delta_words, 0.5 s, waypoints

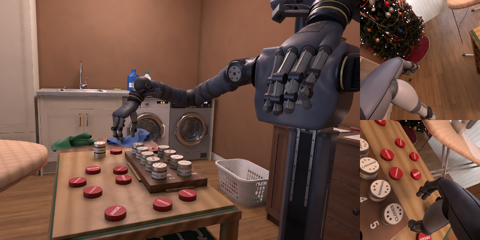R -201 227 995, 1 100 0, -57 0 -82, 54, tips 15 12 124, 24 81 125, 6 81 125, -10 41 65, -21 39 59. L 182 33 421, 0 100 0, 76 0 65, 96, tips 15 12 123, 21 -106 124, 4 -106 125, -13 -107 122, -28 -104 102. Base. Camera 334, 1 16 99, 100 -4 0

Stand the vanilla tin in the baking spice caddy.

R left 98 down 12 away 16 cw 6 open 1t500500500i500501500m500500500r500500500l500500499 L right 0 B500500500
